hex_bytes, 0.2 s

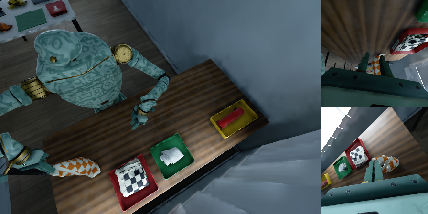R -487 695 13, 37 85 -37, -93 32 -18, 3. L -172 855 271, -50 76 -42, 37 -24 -90, 30. Base. Camera 1005, 0 91 42, 100 0 0

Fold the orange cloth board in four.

7E279A7488277E5643F79800800800800800800BAD800800800
